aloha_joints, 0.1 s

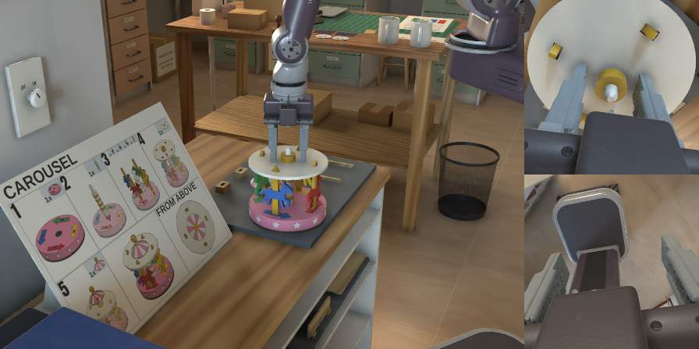R joints -6 14 32 125 0 9 6, 311 -160 988, 0 0 -100, 0 -100 0, 94. L joints 65 34 37 93 1 16 83, 215 514 909, 0 0 -100, 53 85 0, 48. Torso joints 812. Base. Camera -824 1118 1422, 80 -42 -42, -47 -88 -1
[1.128, 0.602, 0.644, 1.619, 0.014, 0.277, 1.441, 0.51, -0.111, 0.246, 0.563, 2.184, -0.001, 0.150, 0.111, 1.00, 0.812, 0.000, 0.000, 0.000]

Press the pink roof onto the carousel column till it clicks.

[1.128, 0.602, 0.644, 1.619, 0.013, 0.277, 1.442, 0.51, -0.111, 0.246, 0.563, 2.184, -0.001, 0.150, 0.112, 1.00, 0.812, 0.000, 0.000, 0.000]
